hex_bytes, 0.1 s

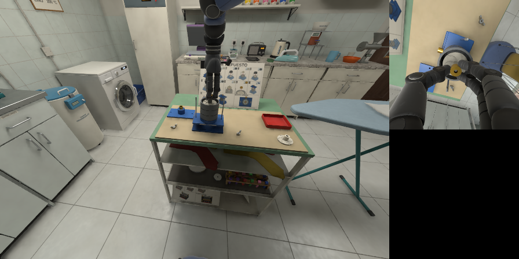R 75 267 601, 1 100 -1, 13 -1 -99, 12, tips 0 -18 176, 15 17 178, -15 17 178. Base. Camera 465, 0 63 78, 100 0 0

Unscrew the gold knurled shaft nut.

7F97FF7FF8007F8570FFB800800800800800800800800800800800800
